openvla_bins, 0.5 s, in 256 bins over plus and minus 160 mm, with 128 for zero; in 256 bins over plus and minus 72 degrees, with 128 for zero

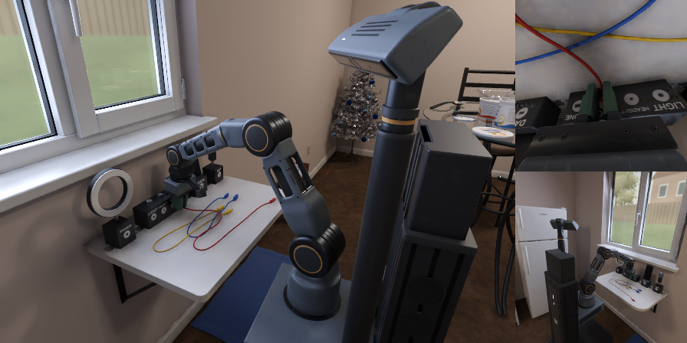R -266 111 1062, -16 87 47, -46 35 -81, 10. Base. Camera 578, 1 -91 -40

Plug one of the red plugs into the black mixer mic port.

129 128 127 128 128 128 64 128 128 128
